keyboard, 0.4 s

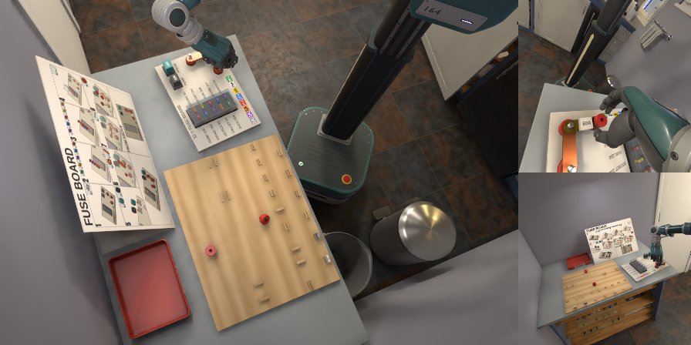R -35 981 655, 3 100 0, 99 -3 -11, 38, tips 14 20 124, 24 73 125, 7 74 126, -10 40 66, -22 39 59. Base. Camera 1045, 8 95 31, 100 -8 0

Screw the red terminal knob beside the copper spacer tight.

> q8 x1
